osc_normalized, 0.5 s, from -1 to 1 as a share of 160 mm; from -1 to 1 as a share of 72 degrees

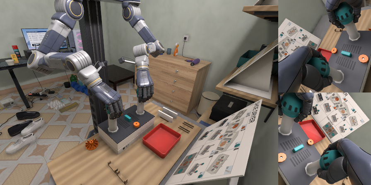R 481 -277 180, 0 0 -100, 91 42 0, 28, tips 15 25 124, 21 67 125, 4 68 125, -12 62 122, -28 64 109. L 481 -103 180, 0 0 -100, -80 60 0, 29, tips 16 -24 124, 22 -67 126, 4 -68 126, -12 -61 122, -28 -64 110. Base. Camera 864 -536 529, -59 65 -48, 73 69 4

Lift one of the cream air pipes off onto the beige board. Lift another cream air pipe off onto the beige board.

[0.003, -0.004, 0.212, 0.000, 0.000, 0.000, 0.72, 0.000, 0.000, 0.000, 0.000, 0.000, 0.000, 0.000, 0.000, 0.000, 0.000, 0.000, 0.000, 0.000, 0.000, 0.000, 0.007, 0.001, 0.013, 0.000, 0.000, 0.000, 0.71, 0.000, 0.000, 0.000, 0.000, 0.000, 0.000, 0.000, 0.000, 0.000, 0.000, 0.000, 0.000, 0.000, 0.000, 0.000, 0.000, 0.000, 0.000]
